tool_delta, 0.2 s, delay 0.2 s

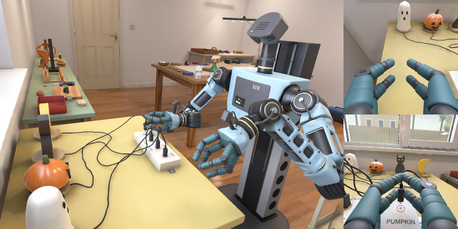R -71 346 821, -88 -9 -46, -45 -6 89, 0, tips 19 -1 130, 19 7 133, -19 11 130, -19 -11 130. L 105 314 485, -73 57 -38, -46 0 89, 22, tips 18 19 131, 19 -19 131, -19 -19 131, -19 19 131. Base. Camera 1187, 2 35 94, 100 -7 0

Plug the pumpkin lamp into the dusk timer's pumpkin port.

R499499500500500500500t499536467i500450442m500452451r500547452 L499501500500500500501t500499500i500499500m500499500r500501500 B500500500
